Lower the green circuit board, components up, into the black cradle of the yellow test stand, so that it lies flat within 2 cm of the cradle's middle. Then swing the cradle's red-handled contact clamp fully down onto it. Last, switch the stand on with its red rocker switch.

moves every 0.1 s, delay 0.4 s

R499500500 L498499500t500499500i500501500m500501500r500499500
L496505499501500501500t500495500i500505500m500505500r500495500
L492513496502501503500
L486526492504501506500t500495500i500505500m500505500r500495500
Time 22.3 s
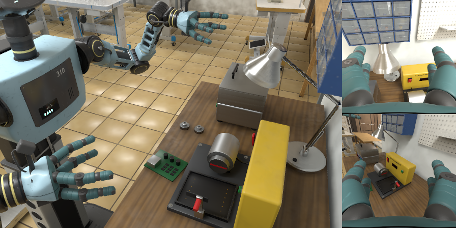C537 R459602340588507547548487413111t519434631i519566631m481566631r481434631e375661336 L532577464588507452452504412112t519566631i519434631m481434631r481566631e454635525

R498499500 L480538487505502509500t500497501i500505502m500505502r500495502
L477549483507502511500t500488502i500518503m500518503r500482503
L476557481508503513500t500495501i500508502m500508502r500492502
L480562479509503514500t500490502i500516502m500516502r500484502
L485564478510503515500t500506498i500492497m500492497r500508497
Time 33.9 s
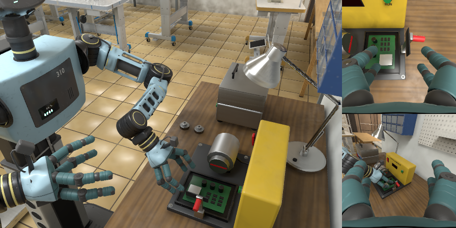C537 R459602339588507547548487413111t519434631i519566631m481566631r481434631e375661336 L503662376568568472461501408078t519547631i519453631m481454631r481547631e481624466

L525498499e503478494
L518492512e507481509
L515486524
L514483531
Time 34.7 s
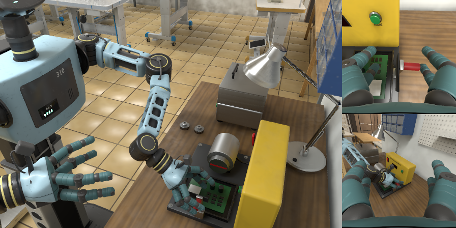C537 R459602339588507547548487413111t519434631i519566631m481566631r481434631e375661336 L518664370576557469462500408079t519548631i519452631m481453631r481549631e484610460

L515505537
L513509533r500496500
L510511527r500497501
L508512522r500497501
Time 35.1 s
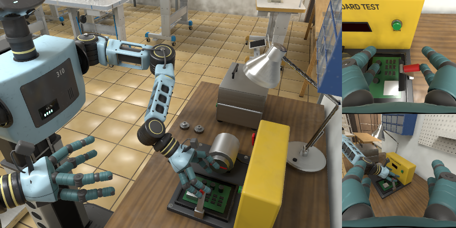C537 R459602339588507547548487413111t519434631i519566631m481566631r481434631e375661336 L523661382576557468462500408079t519548631i519452631m481453631r481550631e486607473

L506513518
L505514515
L505514514
L504513512
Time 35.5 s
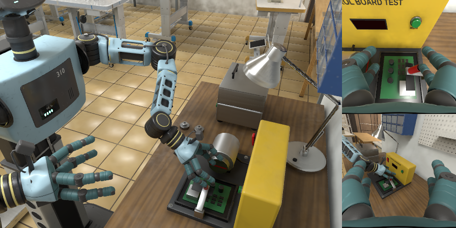C537 R459602339588507547548487413111t519434631i519566631m481566631r481434631e375661336 L527664391576557469462500408079t519548631i519452631m481453631r481548631e486608481

L502509509r500501500
hold
L500504503
R500500501 Lr500499500
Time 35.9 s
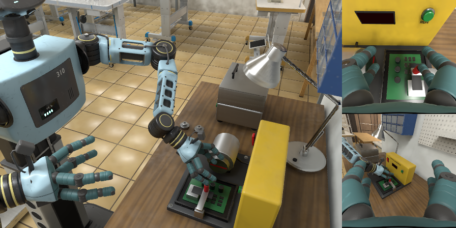C537 R459602339588507547548487413111t519434631i519566631m481566631r481434631e375661336 L529668395576557469462500408079t519548631i519452631m481453631r481546632e486610484

hold
hold
L499492501
L500482501r500498500e501488502
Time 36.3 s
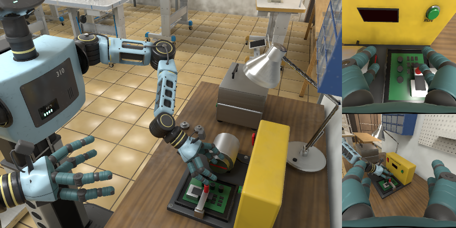C537 R459602340588507547548487413111t519434631i519566631m481566631r481434631e375661336 L529669396576557468462499408079t519548631i519452631m481453631r481549631e486610485

L503473505501501499500e501483507
L506470512501502500500r500499500
L513471527500504500500
L521474541500507500500
L528486552500508500500
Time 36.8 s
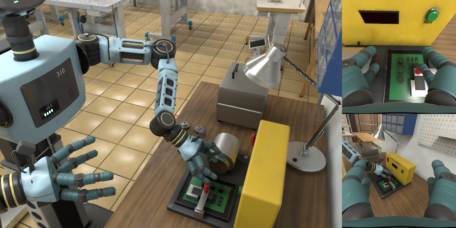C537 R459602339588507547548487413111t519434631i519566631m481566631r481434631e375661336 L530664397576557468461500408079t519548631i519452631m481453631r481548631e486608486

L533500557500509500500
L538512550500509500500
L540518537500509500500e490502523
L537516520r500501500e498502504
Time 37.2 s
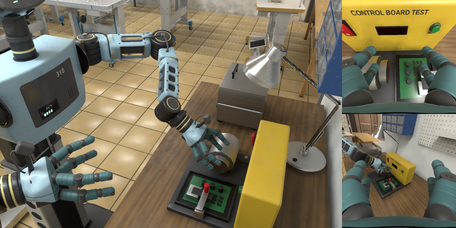C537 R459602339588507547548487413111t519434631i519566631m481566631r481434631e375661336 L535657407573558464456500410079t519548631i519452631m481453631r481548631e483603499

L532511506500504499500e504498492
L524505498e506498487
L518501495e506499486
L514499495
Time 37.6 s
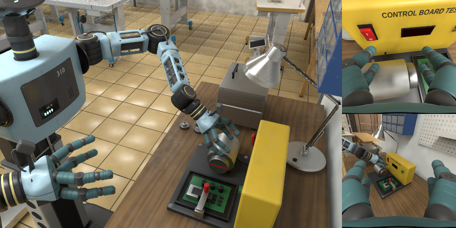C537 R459602340588507547548487413111t519434631i519566631m481566631r481434631e375661336 L548662420569558457447500415079t519548631i519452631m481453631r481548631e479603509

L511499495
L507499497
hold
hold
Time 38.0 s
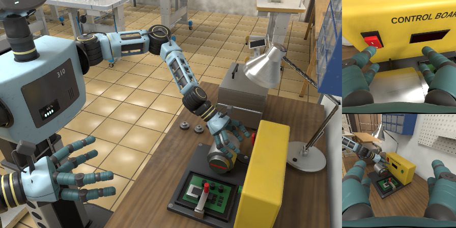C537 R459602340588507547548487413111t519434631i519566631m481566631r481434631e375661336 L554663419569557456447500416079t519548631i519452631m481453631r481548631e481602505

hold
hold
L493498503i500499501
L484493507t500506500i500493501m500494500r500505500
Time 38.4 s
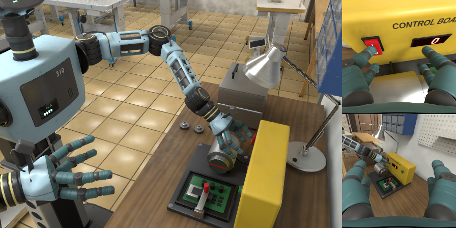C537 R459602340588507547548487413111t519434631i519566631m481566631r481434631e375661336 L555663418570557457447500415079t519548631i519453631m481453631r481548631e482603503

L474479511t500511500i500486500m500488500r500511500
L468463513i500489500
L466451514i500494500m500493500
L468447513
L474454510e486482521
